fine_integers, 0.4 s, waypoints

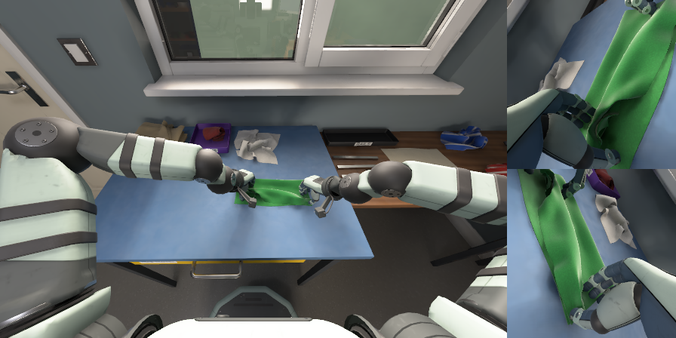R 437 -182 834, 1 0 -100, 90 43 1, 25, tips 13 21 105, 18 59 106, 3 59 105, -11 59 102. L 463 23 833, 1 0 -100, -90 44 -1, 52, tips 13 -7 105, 18 -71 105, 3 -72 105, -11 -72 102. Base. Head 0 49. Camera 132 -1 1328, 66 0 -75, 0 -100 0
43696,-18198,83401,16646,26510,105,2546,1279,2082,10458,1754,5891,10565,322,5885,10529,-1063,5894,10172,46309,2281,83337,-16647,26531,-183,5173,1310,-734,10468,1774,-7139,10541,298,-7195,10534,-1051,-7231,10217,0,0,0,7,8493

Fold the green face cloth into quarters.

43560,-18982,86591,15796,27202,-46,2702,1278,1973,10523,1750,5889,10566,318,5896,10536,-1060,5901,10169,46255,3085,86618,-15827,27150,-27,5175,1302,-704,10413,1803,-7208,10514,349,-7105,10502,-1044,-7245,10197,-3,1,0,15,8495
